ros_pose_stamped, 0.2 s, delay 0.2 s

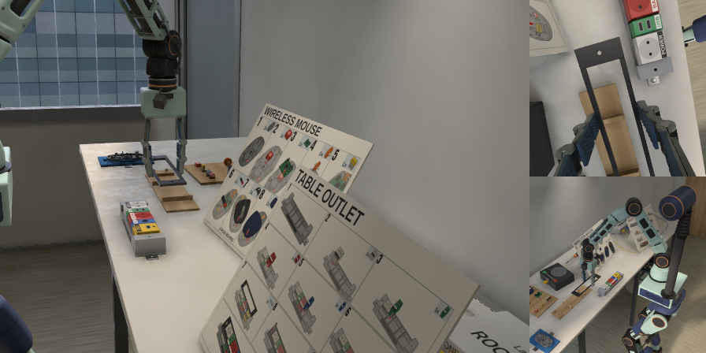R 431 230 105, 1 0 -100, -100 2 -1, 59. Base. Camera 142 -1212 502, 34 90 -27, 94 -34 3
pose: {position: {x: 0.4309, y: 0.2302, z: 0.1051}, orientation: {x: -0.701, y: 0.713, z: -0.003, w: 0.003}}
gripper: {position: 0.0587}
base: {forward: 0.0000, left: 0.0000, turn_left: 0.000}

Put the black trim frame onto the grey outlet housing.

pose: {position: {x: 0.3811, y: 0.1206, z: 0.1059}, orientation: {x: -0.701, y: 0.713, z: -0.001, w: 0.000}}
gripper: {position: 0.0489}
base: {forward: 0.0001, left: 0.0000, turn_left: 0.000}
